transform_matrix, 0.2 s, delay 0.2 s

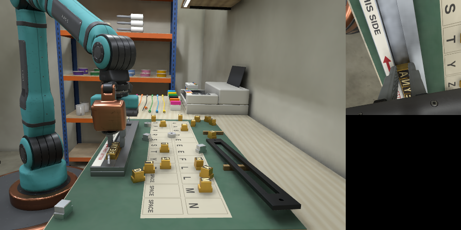R 515 -275 47, 0 0 -100, 97 26 0, 19. Camera 777 -855 263, -19 96 -22, 98 20 3
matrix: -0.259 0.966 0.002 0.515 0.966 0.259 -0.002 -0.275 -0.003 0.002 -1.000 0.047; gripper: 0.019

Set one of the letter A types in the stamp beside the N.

matrix: -0.251 0.968 0.001 0.515 0.968 0.251 -0.001 -0.276 -0.001 0.001 -1.000 0.047; gripper: 0.032
